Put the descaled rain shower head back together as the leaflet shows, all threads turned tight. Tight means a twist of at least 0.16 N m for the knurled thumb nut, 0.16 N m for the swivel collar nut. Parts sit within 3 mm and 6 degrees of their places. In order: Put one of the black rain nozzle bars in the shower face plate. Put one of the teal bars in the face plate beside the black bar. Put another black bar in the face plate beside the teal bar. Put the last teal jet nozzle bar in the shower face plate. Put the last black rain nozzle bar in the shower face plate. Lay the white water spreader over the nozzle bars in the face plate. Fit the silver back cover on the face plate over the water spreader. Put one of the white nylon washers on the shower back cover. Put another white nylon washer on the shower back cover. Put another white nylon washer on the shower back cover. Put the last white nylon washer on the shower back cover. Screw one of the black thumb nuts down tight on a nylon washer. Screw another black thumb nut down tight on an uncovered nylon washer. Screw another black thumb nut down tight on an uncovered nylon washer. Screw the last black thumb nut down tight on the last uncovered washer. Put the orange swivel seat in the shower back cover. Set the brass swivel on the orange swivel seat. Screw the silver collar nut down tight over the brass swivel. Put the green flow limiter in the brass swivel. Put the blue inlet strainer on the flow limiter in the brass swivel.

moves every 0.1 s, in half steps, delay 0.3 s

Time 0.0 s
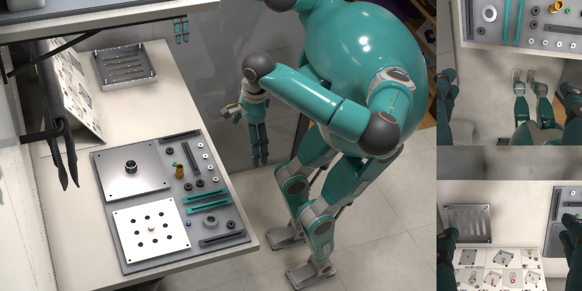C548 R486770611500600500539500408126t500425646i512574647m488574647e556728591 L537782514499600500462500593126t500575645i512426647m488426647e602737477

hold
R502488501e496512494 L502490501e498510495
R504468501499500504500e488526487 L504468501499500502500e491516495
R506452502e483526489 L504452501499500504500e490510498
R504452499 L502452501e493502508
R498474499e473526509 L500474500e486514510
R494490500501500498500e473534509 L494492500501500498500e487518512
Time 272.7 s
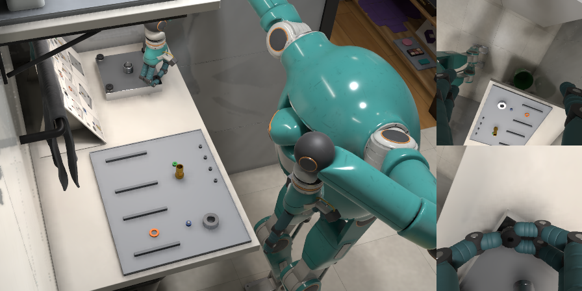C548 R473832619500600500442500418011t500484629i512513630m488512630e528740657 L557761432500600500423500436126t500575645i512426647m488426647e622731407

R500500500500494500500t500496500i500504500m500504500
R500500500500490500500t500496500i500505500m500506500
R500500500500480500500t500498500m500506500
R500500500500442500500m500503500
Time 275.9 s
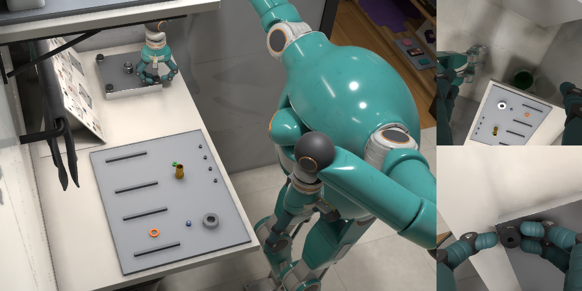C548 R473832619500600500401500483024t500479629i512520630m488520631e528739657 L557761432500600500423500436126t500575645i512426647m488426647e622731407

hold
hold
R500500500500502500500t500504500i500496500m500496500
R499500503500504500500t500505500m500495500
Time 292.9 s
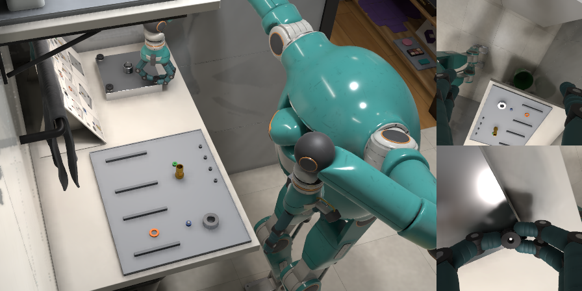C548 R472833619500600500595500468011t500485629i512513630m488513631e527740657 L557761432500600500423500436126t500575645i512426647m488426647e622731407

R501500502501622502500
R501500502500622500500
R501502502500620500500
R503502501500620500500
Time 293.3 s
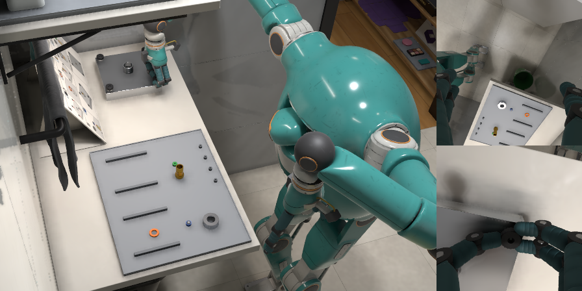C548 R473833619500600500545500411011t500485629i512513630m488513631e527740657 L557761432500600500423500436126t500575645i512426647m488426647e622731407

R502500499500612500500
R500500500500572500500
R500502500500526500500
hold
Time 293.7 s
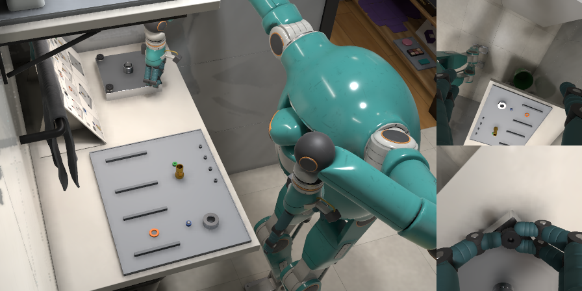C548 R473833619500600500460500408011t500485629i512513630m488513631e528739656 L557761432500600500423500436126t500575645i512426647m488426647e622731407

hold
Rt500505497i500495498m500494497
R500500500500496500500t500502499i500498499m500498499
Rt500499500i500501500m500501500
R501500502500494500500t500498500i500502500m500502500
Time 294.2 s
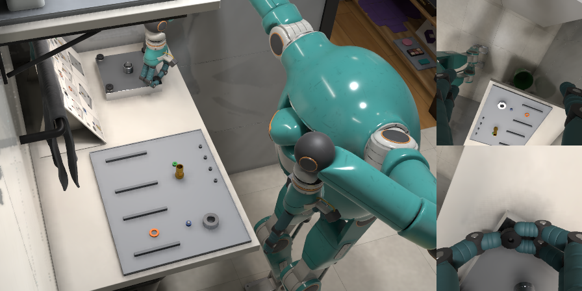C548 R473833619500600500442500419011t500485629i512513630m488513631e528739656 L557761432500600500423500436126t500575645i512426647m488426647e622731407

R501500502500490500500t500497500i500503500m500503500
R498500501500480500500t500496500i500504500m500504500
R498500501500444500500i500505500m500506500
R498500501500404500500
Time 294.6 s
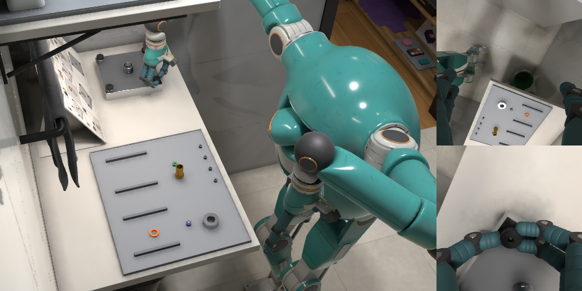C548 R473833619500600500445500416015t500483629i512515631m488515631e528739656 L557761432500600500423500436126t500575645i512426647m488426647e622731407

R498500501500386500500i500502500m500502499
R497500499499382498500
R499500498499382498500
R499500498500380500500
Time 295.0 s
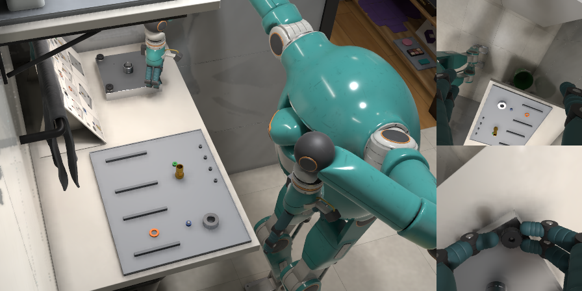C548 R473833620500600500492500400024t500479629i512520631m488520631e528739656 L557761432500600500423500436126t500575645i512426647m488426647e622731407

R499500498500380500500
R499500498500380500500
R499500498500380500500
R499500498500382500500
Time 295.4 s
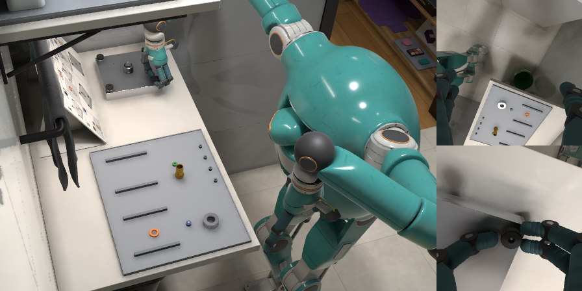C548 R472833619500600500578500438024t500479629i512520631m488520630e527740657 L557761432500600500423500436126t500575645i512426647m488426647e622731407

R499500498500380500500
R499500498500380500500
R502498499499380498500
R502500499499380498500
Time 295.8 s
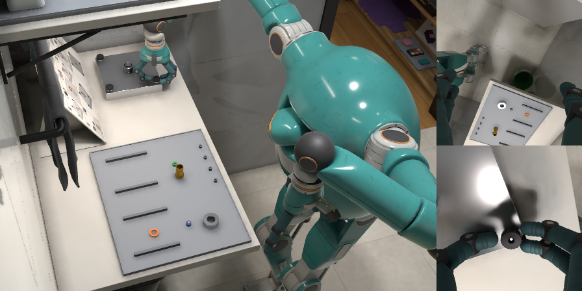C548 R472833619500600500598500521024t500479629i512520631m488520630e527741657 L557761432500600500423500436126t500575645i512426647m488426647e622731407

R502500499500380500500
R502500499500382500500
R502500499500382500500
R502500499499382498500
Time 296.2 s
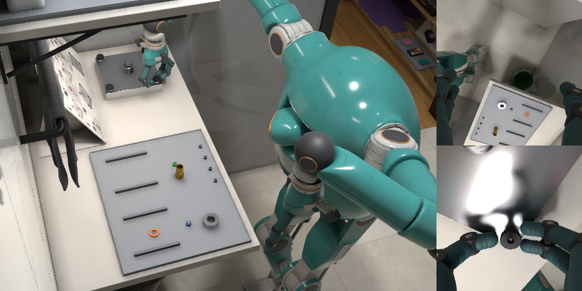C548 R472833619500600500555500584024t500479629i512520631m488520630e527740657 L557761432500600500423500436126t500575645i512426647m488426647e622731407

R503500501499382498500
R501500502499382498500
R501500502500380500500
R501500502498380501500
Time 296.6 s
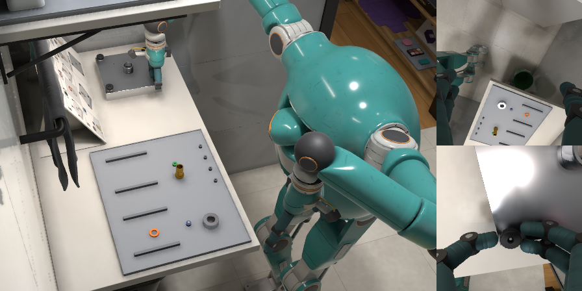C548 R473833619500600500471500596024t500479629i512520631m488520630e527740657 L557761432500600500423500436126t500575645i512426647m488426647e622731407

R501500502499380498500
R501500502499382498500
R501500502500382500500
R501500502500388500500
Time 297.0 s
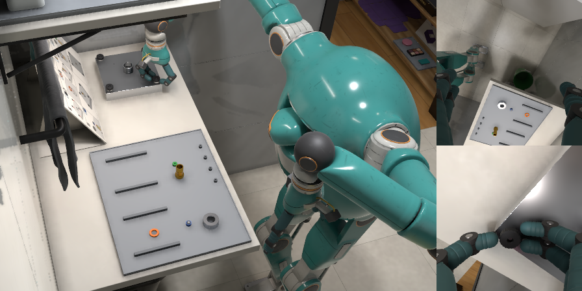C548 R473833619500600500404500528024t500479629i512520631m488520630e528739656 L557761432500600500423500436126t500575645i512426647m488426647e622731407

R500500500500430500500
R498498501500474500500
hold
hold
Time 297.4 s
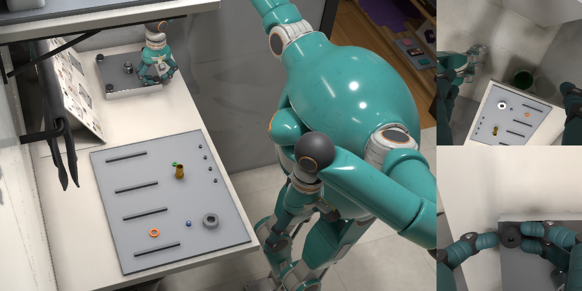C548 R473833619500600500409500459024t500479629i512520631m488520630e528739656 L557761432500600500423500436126t500575645i512426647m488426647e622731407

R500500500500502500500t500505500i500496500m500496500
R500500500500504500500t500506500i500495500
R500500500500506500500i500495500m500495500
R500500500500512500500t500498500i500495500m500495500
